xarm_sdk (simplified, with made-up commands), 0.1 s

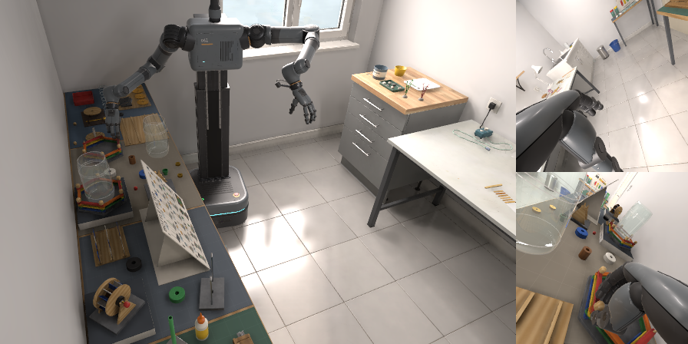R 244 -562 72, 6 -1 -100, 99 -12 6, 22, tips 17 28 124, 25 66 125, 6 66 125, -13 41 64. L 544 340 271, 0 1 -100, -87 -50 0, 96, tips 17 13 122, 29 -106 123, 6 -107 125, -18 -107 121. Base. Camera 2043 -312 1143, -76 23 -61, 25 97 6
right.set_servo_cartesian([244.3, -562.2, 71.8, 176.6, 0.3, 82.8])
right.set_gripper_position(193)
right.move_thumb(17.0, 27.7, 123.5)
right.move_index(25.2, 65.7, 124.8)
right.move_middle(5.6, 66.2, 124.6)
right.move_ring(-13.2, 40.5, 64.2)
left.set_servo_cartesian([543.8, 339.9, 270.8, 180.0, 0.5, -60.2])
left.set_gripper_position(850)
left.move_thumb(16.9, 12.6, 122.0)
left.move_index(29.1, -106.0, 123.5)
left.move_middle(5.6, -106.9, 124.6)
left.move_ring(-18.0, -107.0, 121.0)
base.move(0.0, 0.0, 0.0)

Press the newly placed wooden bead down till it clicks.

right.set_servo_cartesian([244.3, -562.2, 71.9, 176.6, 0.3, 82.8])
right.set_gripper_position(197)
right.move_thumb(17.1, 27.3, 123.5)
right.move_index(24.7, 65.8, 124.7)
right.move_middle(5.6, 66.8, 124.6)
right.move_ring(-13.1, 40.2, 66.7)
left.set_servo_cartesian([543.8, 339.8, 270.9, 180.0, 0.5, -60.2])
